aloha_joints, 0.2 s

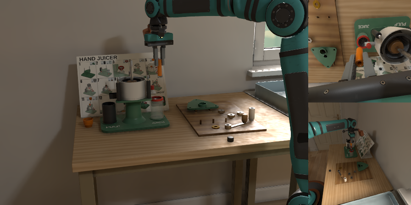R joints -28 8 84 0 88 23, 659 321 262, 0 0 -100, -9 100 0, 16. Camera -672 712 505, 92 -25 -29, -27 -96 -3
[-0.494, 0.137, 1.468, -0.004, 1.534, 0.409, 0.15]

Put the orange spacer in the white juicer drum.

[-0.527, 0.255, 1.253, -0.002, 1.630, 0.442, 0.09]
